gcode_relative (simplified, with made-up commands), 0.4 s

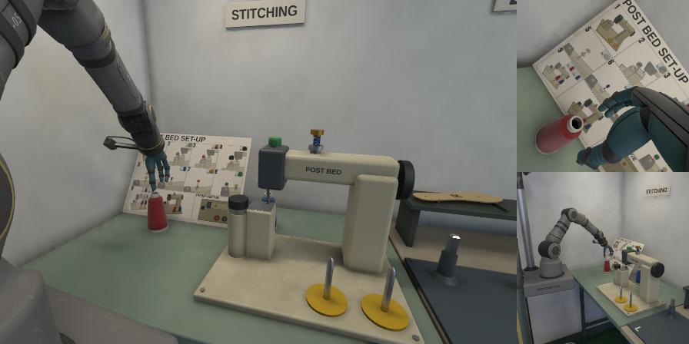R 547 260 151, 0 0 -100, 94 34 0, 60, tips 12 3 104, 20 76 105, 5 76 105. Base. Camera 33 -222 367, 91 32 -27, 34 -94 2

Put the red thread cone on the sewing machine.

G91 G1 X-0.6 Y8.8 Z-10.1 A-0.1 B0.3 C0.5 S60.2
